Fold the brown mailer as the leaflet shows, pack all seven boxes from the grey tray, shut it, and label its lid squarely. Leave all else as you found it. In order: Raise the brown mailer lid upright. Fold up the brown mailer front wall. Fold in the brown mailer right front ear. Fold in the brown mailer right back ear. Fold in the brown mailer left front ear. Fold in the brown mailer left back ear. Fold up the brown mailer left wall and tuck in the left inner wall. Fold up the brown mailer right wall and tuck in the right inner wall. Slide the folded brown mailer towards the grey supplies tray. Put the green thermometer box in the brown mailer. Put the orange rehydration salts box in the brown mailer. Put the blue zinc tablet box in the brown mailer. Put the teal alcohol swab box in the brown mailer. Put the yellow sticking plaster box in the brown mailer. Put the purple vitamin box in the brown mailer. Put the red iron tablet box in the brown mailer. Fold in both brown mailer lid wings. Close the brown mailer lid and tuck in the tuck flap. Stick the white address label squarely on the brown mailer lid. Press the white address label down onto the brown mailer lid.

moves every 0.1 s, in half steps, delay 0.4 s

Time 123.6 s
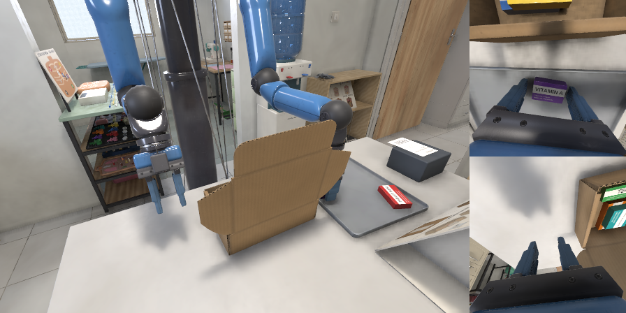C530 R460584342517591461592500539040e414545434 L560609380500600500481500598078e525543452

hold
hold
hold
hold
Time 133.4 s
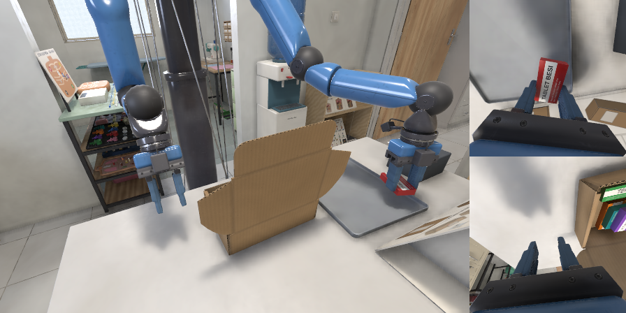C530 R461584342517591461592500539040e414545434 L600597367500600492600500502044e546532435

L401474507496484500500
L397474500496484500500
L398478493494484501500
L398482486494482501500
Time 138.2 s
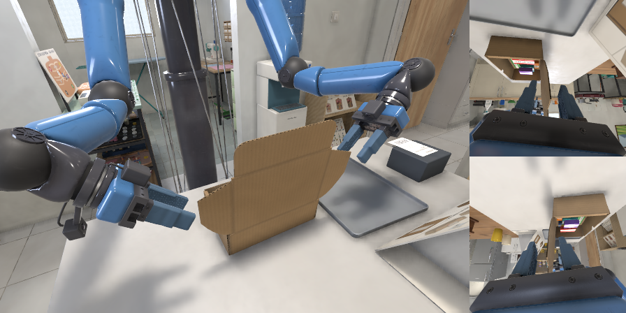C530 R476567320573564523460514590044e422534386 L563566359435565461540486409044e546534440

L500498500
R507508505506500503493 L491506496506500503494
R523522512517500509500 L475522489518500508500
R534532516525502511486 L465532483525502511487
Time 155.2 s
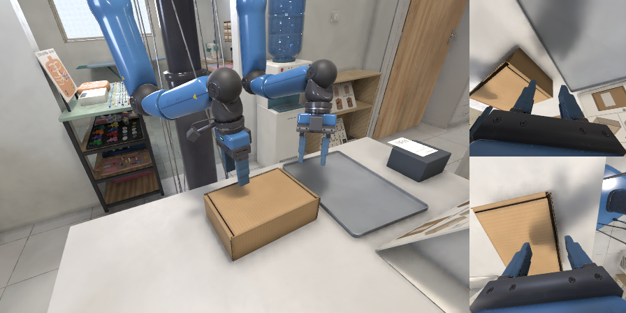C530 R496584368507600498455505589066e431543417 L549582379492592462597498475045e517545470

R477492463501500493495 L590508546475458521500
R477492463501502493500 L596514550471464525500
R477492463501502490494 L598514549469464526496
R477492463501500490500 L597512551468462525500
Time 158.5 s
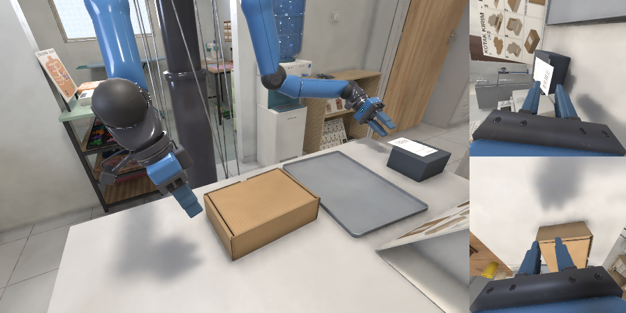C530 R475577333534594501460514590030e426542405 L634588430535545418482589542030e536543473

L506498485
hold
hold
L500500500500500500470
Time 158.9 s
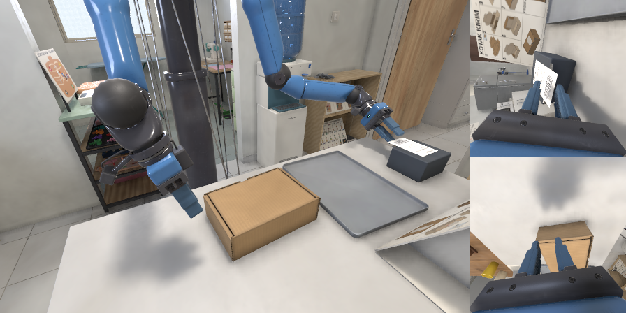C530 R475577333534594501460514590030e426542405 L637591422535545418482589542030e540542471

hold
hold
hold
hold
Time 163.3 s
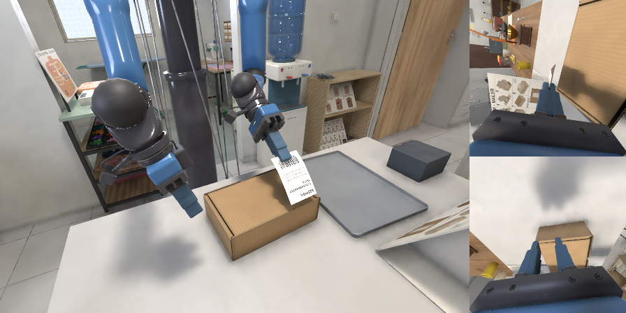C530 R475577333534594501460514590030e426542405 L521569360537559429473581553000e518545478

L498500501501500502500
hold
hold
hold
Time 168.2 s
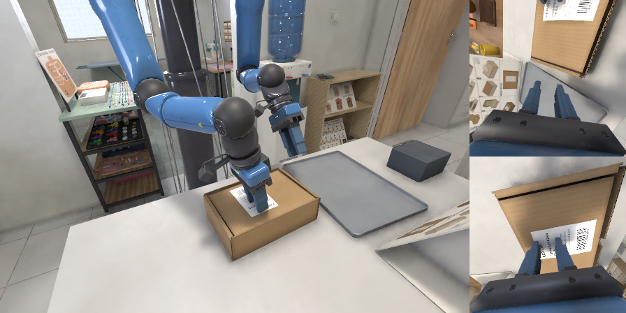C530 R509592350520598508455502589030e442538403 L543578384526581447463559572030e512542494

hold
hold
hold
L501502497
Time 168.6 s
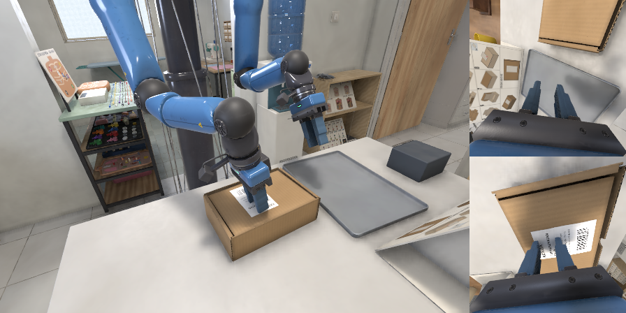C530 R509592350519598508455501589030e442538403 L555573387524584452462554575030e510544486

hold
L501502497
L501500497501500502500
hold
hold
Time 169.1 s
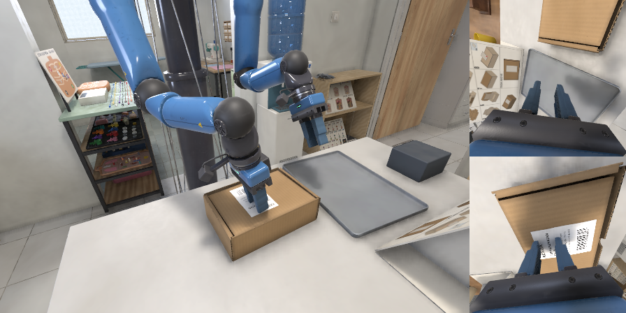C530 R509592350519598508455501589030e442538403 L555574387524584452462554575030e510544486

R497486502496502497500
R494468506495502496500
R487468521496502497500
R478482539
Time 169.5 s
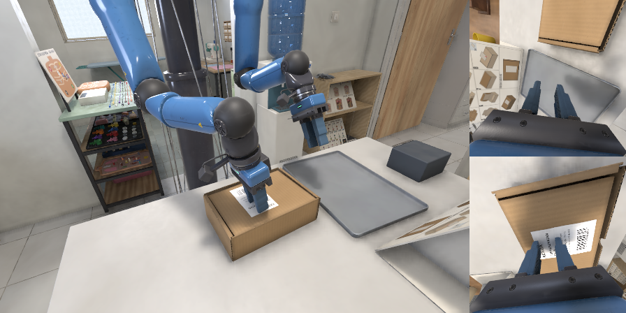C530 R509592350519598508455501589030e442538403 L555574386524585452462553576030e510544485

R475496550
R478506547
R487518530504500503500
R495528512506498503500
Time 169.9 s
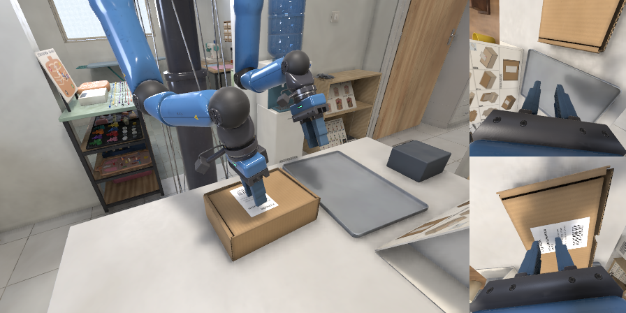C530 R507587353521598505456504590030e438540408 L555574386524585452462553576030e510544485

R500528500
R499522498
R500512500
hold
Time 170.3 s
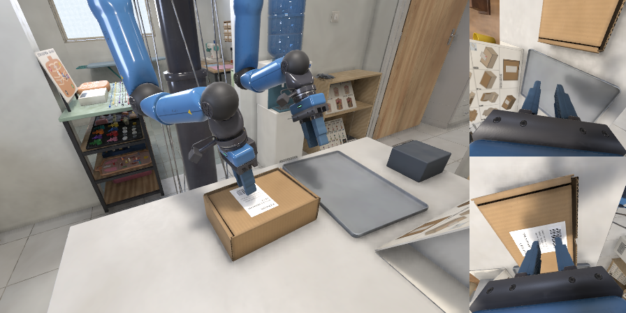C530 R503589361520598507456503590030e434542412 L555574386524585452462553575030e510544485

hold
hold
hold
R498460501493502495500
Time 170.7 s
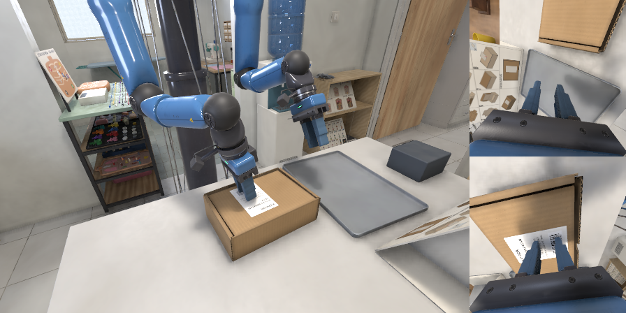C530 R503592361520598508455502589030e434542412 L555574386524585452462553576030e510544485

R491422496486504492500 L500500500
R469426481488504491500
R445450462492504490500
R426470450497502490500
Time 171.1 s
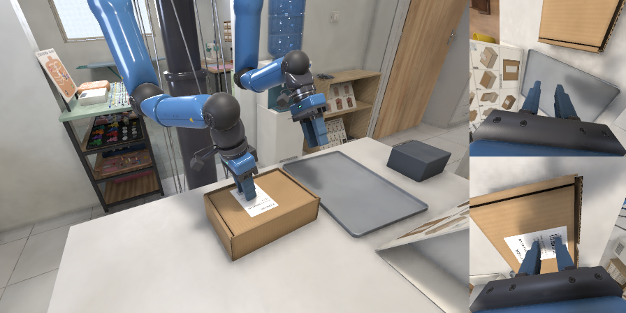C530 R503592361520598507456503590030e433542413 L555574386524585452462553576030e510544485

R420478442500500491500
R416484439500502491500
R416484439498502492500
R415482442498502492500
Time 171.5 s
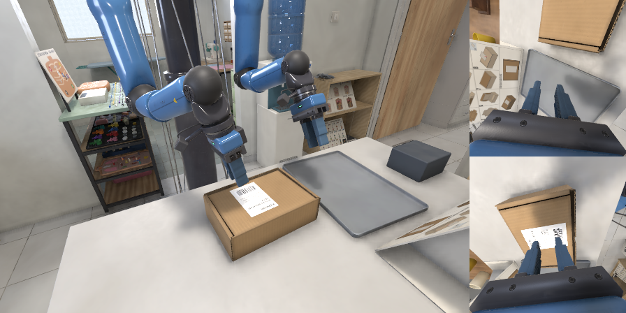C530 R497578357527596498459513590030e429543415 L555574386524585452462553575030e510544485

R422482447498502492500
R452490467
R484496488
R500500500500500500500
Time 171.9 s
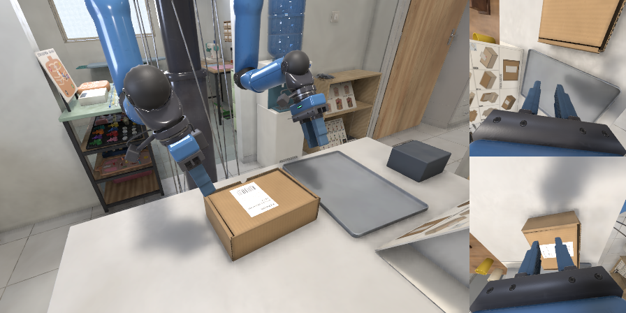C530 R478574344534594498461517590030e425544414 L555574386524585452462553576030e510544485

R503500501
hold
hold
hold
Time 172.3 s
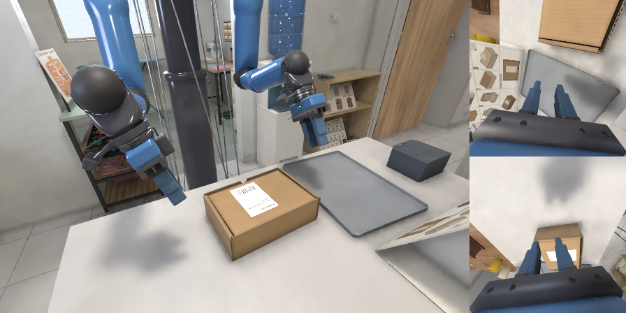C530 R467572337538593497462519591030e423543411 L555574386524585452462553576030e510544485

hold
hold
hold
hold
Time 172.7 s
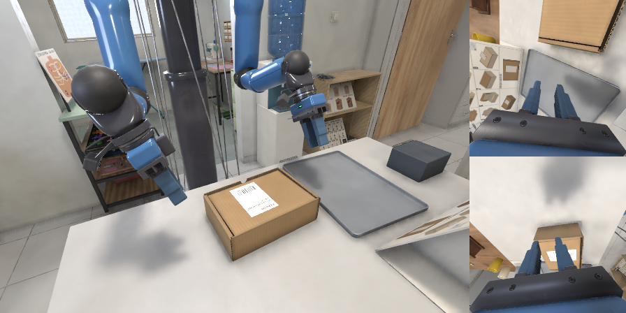C530 R468572337538593497462519591030e423543411 L555574386524585452462553576030e510544485

hold
hold
hold
hold
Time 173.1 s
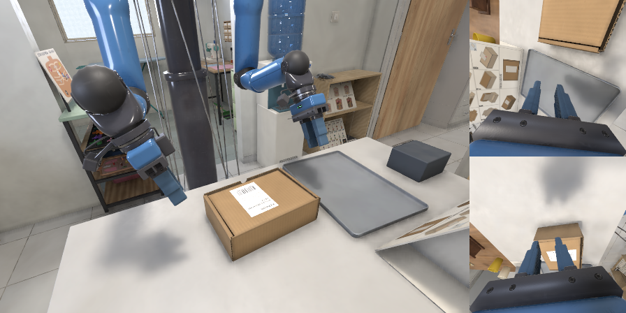C530 R468572337538593497462519591030e423543411 L555574386524585452462553576030e510544485

hold
hold
hold
hold
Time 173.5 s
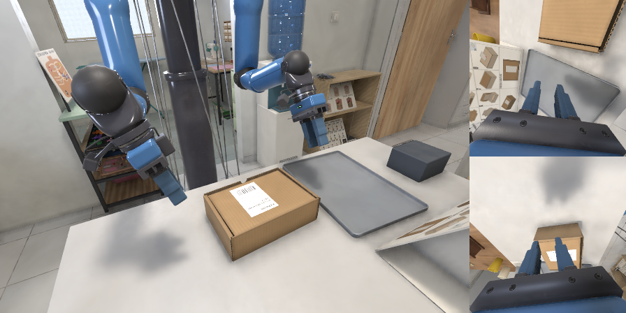C530 R468572337538593497462519591030e423543411 L555574386524585452462553576030e510544485

done
